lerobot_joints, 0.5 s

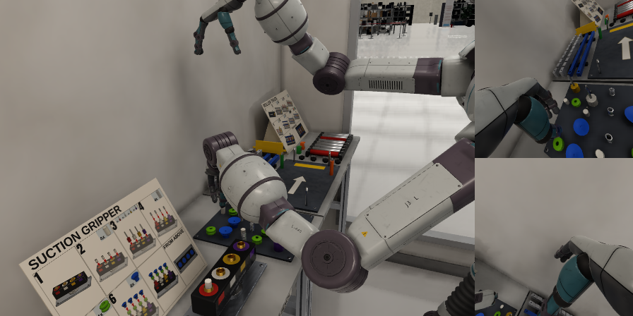R joints 97 11 -34 76 33 -111 31, 836 -53 582, 0 0 -100, 100 0 0, 119, tips 21 -14 152, 30 130 154, 6 130 155. L joints 56 26 -36 89 52 -75 -10, 780 94 111, -1 0 -100, -72 70 1, 22, tips 22 -37 153, 34 -79 155, 9 -80 155. Torso joints 543. Base. Camera 262 1032 670, 40 -84 -36, -91 -42 -4
{"right_j1.pos": 96.9, "right_j2.pos": 10.6, "right_j3.pos": -34.3, "right_j4.pos": 75.7, "right_j5.pos": 33.2, "right_j6.pos": -110.7, "right_j7.pos": 31.4, "right_grip.pos": 100, "right_thumb_x.pos": 21.3, "right_thumb_y.pos": -13.6, "right_thumb_z.pos": 151.9, "right_index_x.pos": 29.9, "right_index_y.pos": 129.6, "right_index_z.pos": 153.6, "right_middle_x.pos": 5.7, "right_middle_y.pos": 130.2, "right_middle_z.pos": 154.5, "left_j1.pos": 56.1, "left_j2.pos": 25.9, "left_j3.pos": -35.7, "left_j4.pos": 89.0, "left_j5.pos": 51.7, "left_j6.pos": -75.1, "left_j7.pos": -10.2, "left_grip.pos": 19, "left_thumb_x.pos": 21.6, "left_thumb_y.pos": -36.8, "left_thumb_z.pos": 153.4, "left_index_x.pos": 33.7, "left_index_y.pos": -79.0, "left_index_z.pos": 154.8, "left_middle_x.pos": 8.7, "left_middle_y.pos": -79.6, "left_middle_z.pos": 154.8, "t1.pos": 542.7, "forward.pos": 0.0, "left.pos": 0.0, "turn_left.pos": 0.0}

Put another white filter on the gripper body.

{"right_j1.pos": 96.9, "right_j2.pos": 10.5, "right_j3.pos": -34.3, "right_j4.pos": 75.7, "right_j5.pos": 33.2, "right_j6.pos": -110.7, "right_j7.pos": 31.5, "right_grip.pos": 100, "right_thumb_x.pos": 21.2, "right_thumb_y.pos": -13.5, "right_thumb_z.pos": 151.9, "right_index_x.pos": 30.0, "right_index_y.pos": 129.5, "right_index_z.pos": 153.6, "right_middle_x.pos": 5.7, "right_middle_y.pos": 130.2, "right_middle_z.pos": 154.5, "left_j1.pos": 61.6, "left_j2.pos": 17.1, "left_j3.pos": -39.5, "left_j4.pos": 76.1, "left_j5.pos": 55.0, "left_j6.pos": -72.4, "left_j7.pos": -21.8, "left_grip.pos": 18, "left_thumb_x.pos": 21.4, "left_thumb_y.pos": -36.3, "left_thumb_z.pos": 153.4, "left_index_x.pos": 33.7, "left_index_y.pos": -79.5, "left_index_z.pos": 154.8, "left_middle_x.pos": 8.8, "left_middle_y.pos": -80.3, "left_middle_z.pos": 154.9, "t1.pos": 542.7, "forward.pos": 0.0, "left.pos": 0.0, "turn_left.pos": 0.0}
